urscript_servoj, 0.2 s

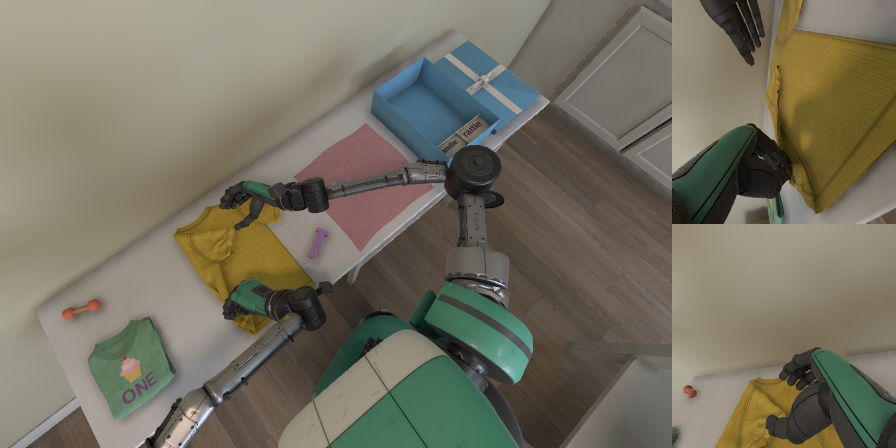R joints 110 70 -98 114 44 -22 118, 642 -146 77, 30 82 -49, 94 -35 1, 50, tips 15 14 124, 21 79 125, 4 79 125, -12 79 122, -28 81 109. L joints 129 8 -107 115 61 -106 72, 485 16 35, 19 66 -72, -96 27 -1, 0, tips 17 -49 121, 17 -60 127, 4 -52 123, -12 -49 122, -28 -51 109. Torso joints 106. Base. Camera 286 -67 759, 19 -28 -94, -82 -57 1
servoj([1.9125, 1.2143, -1.7134, 1.9965, 0.7761, -0.3879, 2.0576]) # right
rq_move(123) # right
set_thumb([0.015, 0.014, 0.124]) # right
set_index([0.021, 0.079, 0.125]) # right
set_middle([0.004, 0.079, 0.125]) # right
set_ring([-0.012, 0.079, 0.122]) # right
set_little([-0.028, 0.081, 0.109]) # right
servoj([2.2462, 0.1432, -1.8710, 1.9985, 1.0582, -1.8427, 1.2603]) # left
rq_move(255) # left
set_thumb([0.017, -0.049, 0.121]) # left
set_index([0.017, -0.060, 0.127]) # left
set_middle([0.004, -0.052, 0.123]) # left
set_ring([-0.012, -0.049, 0.122]) # left
set_little([-0.028, -0.051, 0.109]) # left
set_torso([0.106])
set_base([0.000, 0.000, 0.0000])

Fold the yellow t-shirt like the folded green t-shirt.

set_thumb([0.015, 0.015, 0.124]) # right
set_index([0.021, 0.078, 0.125]) # right
servoj([2.2371, 0.1113, -1.8698, 1.9973, 1.0629, -1.8676, 1.2815]) # left
set_thumb([0.018, -0.063, 0.114]) # left
set_index([0.019, -0.040, 0.120]) # left
set_middle([0.004, -0.049, 0.122]) # left
set_ring([-0.013, -0.051, 0.122]) # left
set_little([-0.028, -0.053, 0.109]) # left
set_base([0.000, 0.000, 0.0002])
